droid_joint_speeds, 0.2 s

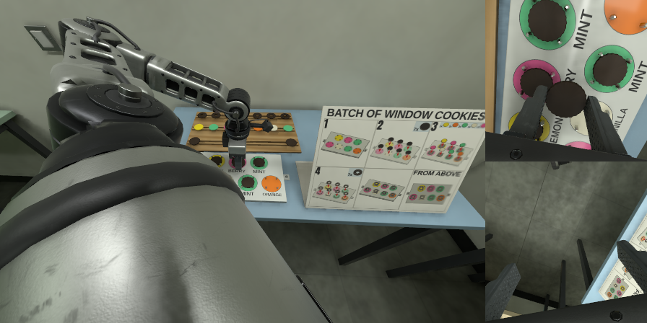R joints 111 42 -66 115 -56 115 -95, 305 -152 400, 0 0 -100, 0 100 0, 110. L joints 60 95 -87 128 -105 68 1, 271 380 66, 0 0 -100, -58 -82 0, 43. Torso joints 481. Base. Head 57 50. Camera 82 65 500, 35 54 -77, 84 -54 0

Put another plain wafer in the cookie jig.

[0.00, 0.00, 0.00, 0.00, 0.00, 0.00, 0.00, 0.00, 0.23, 0.47, -0.70, 0.57, -0.43, -0.27, 0.22, 0.66, -0.001, 0.000, 0.000, 0.00, 0.00, 0.00]
